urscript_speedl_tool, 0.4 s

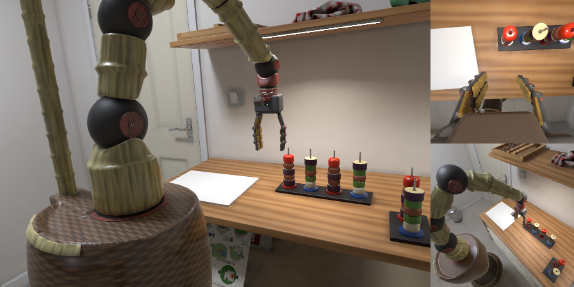R 179 269 1053, 1 100 1, 86 0 -52, 75. Base. Camera 482, -2 23 97, 100 8 0

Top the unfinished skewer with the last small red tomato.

speedl(in_tool([-0.019, -0.006, 0.001, 0.00, 0.00, 0.00]), a=5)
rq_move(81)
set_base([0.000, 0.000, 0.000])
